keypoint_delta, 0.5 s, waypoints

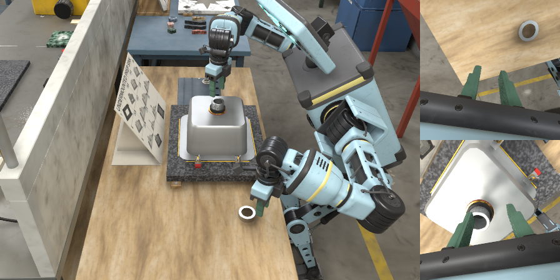R 55 828 1313, -1 100 1, 54 -1 84, 56. L 181 887 779, 0 100 0, 50 0 87, 31. Base. Camera 1076, 2 63 77, 100 -3 0

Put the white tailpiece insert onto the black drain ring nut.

R487568696513501494490501506 L500499501500501500500501500 B500500500
